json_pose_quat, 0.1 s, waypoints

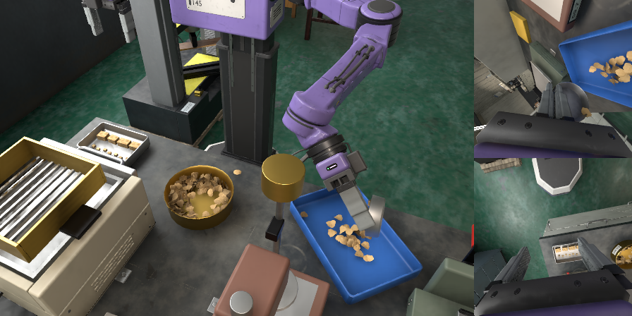R 429 -133 247, 0 0 -100, 0 100 0, 94. L 672 567 141, 47 69 -56, -78 2 -63, 6. Camera 1101 538 668, -64 -32 -70, -42 91 -3
{"right": {"position": [0.429, -0.133, 0.247], "rotation": [0.001, 0.000, 1.000, 0.001], "gripper": 0.094}, "left": {"position": [0.672, 0.567, 0.141], "rotation": [0.470, -0.700, 0.536, 0.028], "gripper": 0.006}}

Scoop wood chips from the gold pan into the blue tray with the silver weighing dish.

{"right": {"position": [0.429, -0.132, 0.247]}, "left": {"position": [0.674, 0.490, 0.141], "rotation": [0.382, -0.744, 0.545, -0.056], "gripper": 0.004}}
